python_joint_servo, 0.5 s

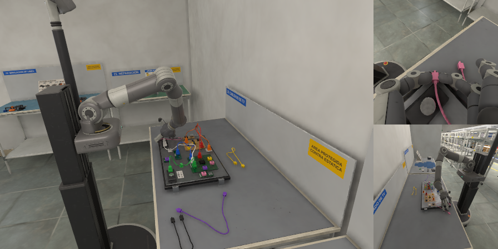R joints 11 67 41 107 -3 41 -47, 391 346 50, -46 56 -69, 73 68 5, 11, tips 0 -19 157, 30 96 176, 0 15 160, -30 97 176. Torso joints 881. Base. Camera 302 -1188 739, 18 92 -36, 98 -21 -6
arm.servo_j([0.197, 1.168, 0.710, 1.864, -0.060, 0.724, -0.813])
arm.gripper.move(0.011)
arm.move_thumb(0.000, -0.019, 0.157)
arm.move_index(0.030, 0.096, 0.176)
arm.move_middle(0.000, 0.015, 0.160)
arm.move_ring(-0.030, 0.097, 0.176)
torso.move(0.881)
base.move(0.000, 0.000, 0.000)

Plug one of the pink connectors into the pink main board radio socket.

arm.servo_j([0.186, 1.098, 0.722, 1.901, -0.043, 0.712, -0.772])
arm.gripper.move(0.000)
arm.move_thumb(0.000, 0.000, 0.146)
arm.move_index(0.030, 0.100, 0.174)
arm.move_middle(0.000, -0.013, 0.141)
arm.move_ring(-0.030, 0.099, 0.174)
